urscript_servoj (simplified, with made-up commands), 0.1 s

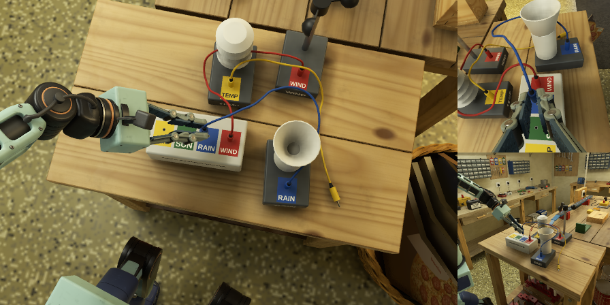R joints -95 42 -67 125 -14 37 103, 437 79 126, 40 -61 -69, -84 -55 -1, 12. Torso joints 313. Base. Camera 256 -83 1025, 19 10 -98, 46 -89 0
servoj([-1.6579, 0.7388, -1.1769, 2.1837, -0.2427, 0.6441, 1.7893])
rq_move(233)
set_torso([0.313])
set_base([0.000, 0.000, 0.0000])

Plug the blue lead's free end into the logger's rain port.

servoj([-1.6589, 0.7393, -1.1774, 2.1811, -0.2426, 0.6473, 1.7896])
rq_move(255)
